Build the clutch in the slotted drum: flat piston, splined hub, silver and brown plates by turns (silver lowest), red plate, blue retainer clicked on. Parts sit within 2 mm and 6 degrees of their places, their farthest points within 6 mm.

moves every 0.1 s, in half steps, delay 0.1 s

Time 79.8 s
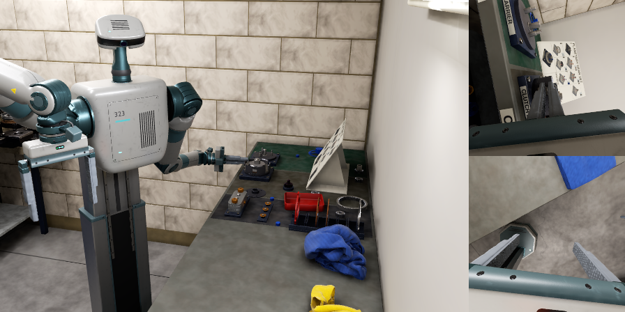C520 R400622484500600500425500434128e323529507 L517708800600507502507400493007e422678723

L475396523522526487505
L490380507528534483500
L509390479531536483500
L530406447533538483500
L549432416535536484500
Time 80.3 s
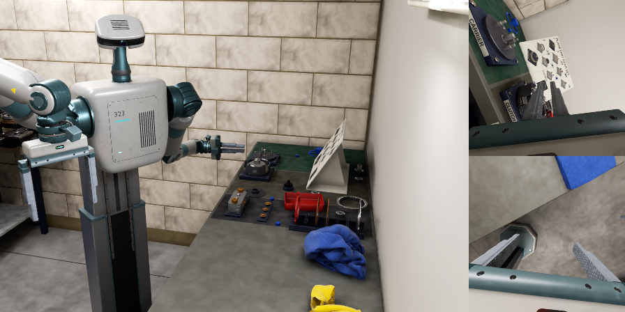C520 R400622485500600500425500434128e323529507 L514688802599498484495403477017e425669734

L564448393535536484500
L572462379535536484500e519518485
L574466376538536483500
L576468374538536483500
L577470375538534483500
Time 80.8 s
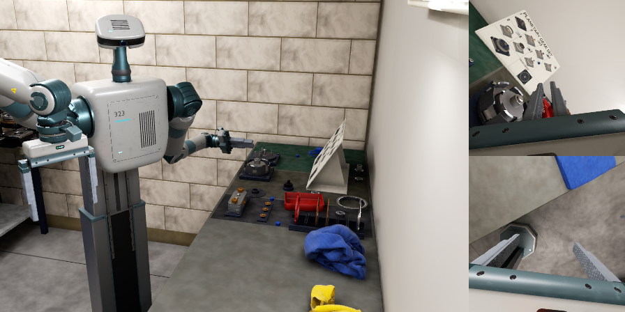C520 R400622484500600500425500434128e323529507 L526679780591495460477413457017e429672732

L576472374537534485500
L574472373535536484500
L574472373535536484500
L571472373535538484500
L571474373533538483500
